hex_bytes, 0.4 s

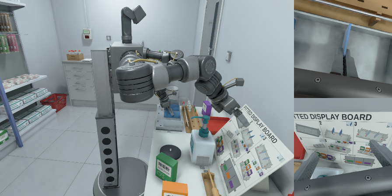R 366 316 589, 69 72 10, 14 0 -99, 110. L 195 569 1088, 48 87 -6, -12 0 -99, 3. Base. Camera 607, 0 38 93, 100 -1 0

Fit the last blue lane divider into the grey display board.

800800800800800800000801804805800800800D0F800800800
